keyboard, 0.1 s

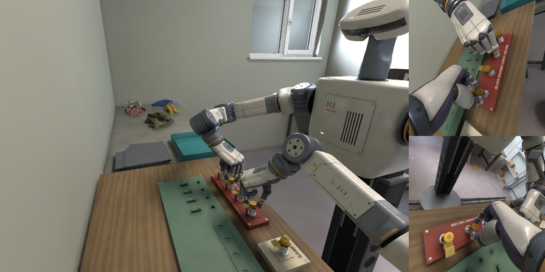R 98 395 643, 0 100 0, 90 0 -43, 10, tips 15 29 124, 15 65 125, 6 44 68, -10 42 61, -22 40 55. L 144 394 510, 0 100 0, 90 0 -43, 11, tips 15 -28 125, 15 -66 125, 6 -43 74, -10 -40 66, -22 -39 59. Base. Camera 457, 0 35 94, 100 0 0

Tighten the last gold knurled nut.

R> x4 thumb 0 2 0 index 0 -1 1 middle 0 0 3 ring 0 0 2 little 0 0 2 L> f1 e1 x7 thumb 0 -3 0 index 0 2 0
